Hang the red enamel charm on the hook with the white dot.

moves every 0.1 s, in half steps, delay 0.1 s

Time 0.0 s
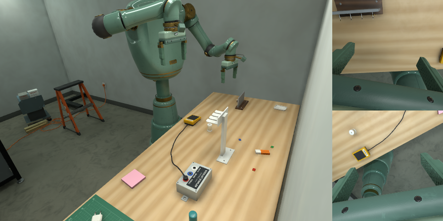C526 R504550472500600500422500437110e432507476 L591607560500600499422499438110e575570629

hold
L500500503
L501500504 B501499499
L501500509 B501499498
L501498512500498500500 B502498496
R498498501 L503498515 B502497495
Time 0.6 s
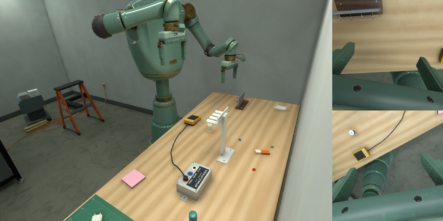C526 R504550471500600500422500438110e432507475 L592608560499600499421499438110e576570629

L506498518500498500500 B503497494
L504500522500496500500 B503496493
L506500525500496500500 B504495492
L506500528500496500500 B505495491
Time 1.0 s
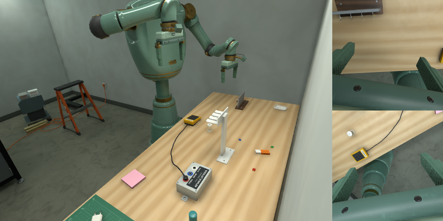C526 R501550469500600500421500439110e429507474 L591608560499600499422499438110e576569630

L506498533500496500500 B505494490
L509500536500496500500 B506493489
L508500539500496500500e497498534 B506493488
L509500540500494500500e496496535 B507493486
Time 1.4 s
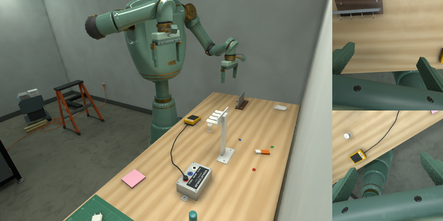C526 R496550465500600500419500442110e424507472 L592607560499600499422499438110e577569630

L510498545500494500500e497492540 B507492485
L511498546500494500500 B507491485
L511500549502494499500 B508491484
L510500552502494499500 B509490483
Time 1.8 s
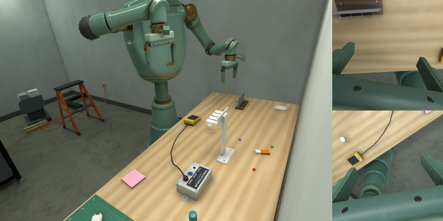C526 R490550460500600500416500445110e418507471 L592607560499600498422499438110e577567631

L512500553501492502500 B509490482
L511500556501492502500e490488551 B509489482
L513498559500492500500 B509489481
L512498561500492500500 B510489480
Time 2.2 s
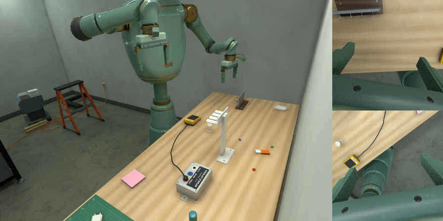C526 R481550453500600500414500450110e410507468 L591608560499600499422499438110e576564631

L513500562500492500500 B510488479
L514500564502492499500 B510488479
L515500565502492499500 B511488479
L515500568500492500500e469486552 B511487478
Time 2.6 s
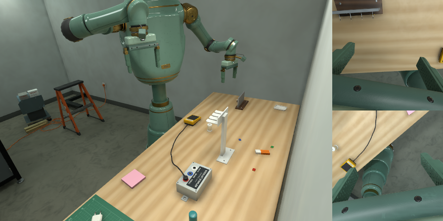C526 R471550447500600500411500455110e400507466 L592607560500600499422499438110e574559631

L515500568500492500500e463488551 B511487477
L513498569502490499500e464486549 B511487477
L515500568502490499500e462486547 B511487477
L516500570500490500500e458486545 B511487477
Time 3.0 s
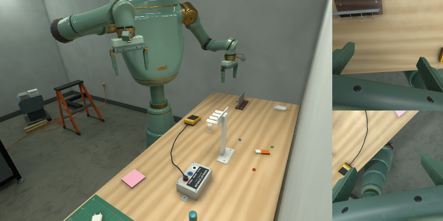C526 R460550441500600500408500461110e390507465 L592607560500600499422499438110e566557629

L516500573501490502500e457486543 B512486477
L516500573502492499500 B512486477
L514500571502492499500 B512487476
L516500570502490499500 B511487477
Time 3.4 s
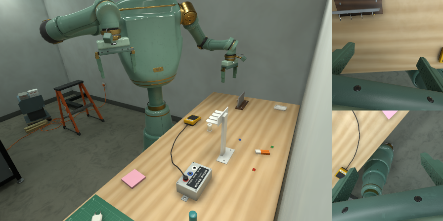C526 R447550436500600500405500468110e380507464 L592607561500600499422499438110e558554625

L517500571500490500500 B511486477
L516500573500490500500e455490530 B511486477
L514500571502490499500e457492526 B511487477
L515500568502490499500e460490524 B511487477
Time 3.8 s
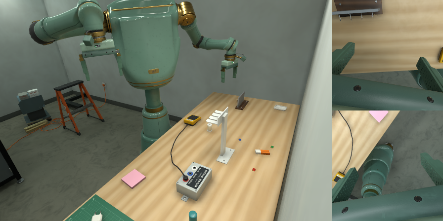C526 R435550431500600500403500474110e369507465 L592607561499600498422499437110e549551620

L515500568500492500500e464488521 B511487477
L515500568500492500500e465488520 B511487478
L515500565500492500500e468490518 B511488479
L514498564502492499500e472490516 B511488479
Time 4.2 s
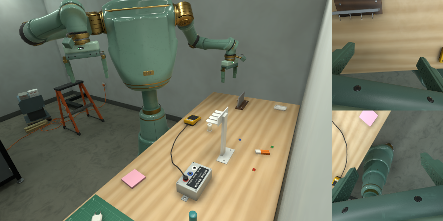C526 R422550428500600500402500481110e359507465 L592607561499600498422499438110e542549613

L515500561502492499500e473490514 B510488479
L515500561500490500500e475490513 B510489480
L515498561500492500500e478490514 B510489481
L512500558500492500500e479492512 B509489482
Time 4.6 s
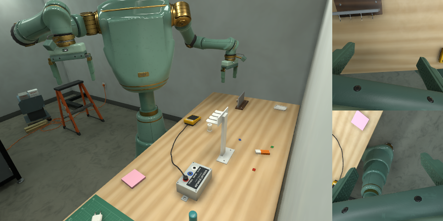C526 R411550425500600500401500487110e351507466 L592607561499600499422498437110e536547606

L512500553502492499500e481492511 B508490482
L512500553502492499500e481494508 B508490482
L512500551500494500500e486494508 B508491483
L510500547500494500500e487494507 B508491485
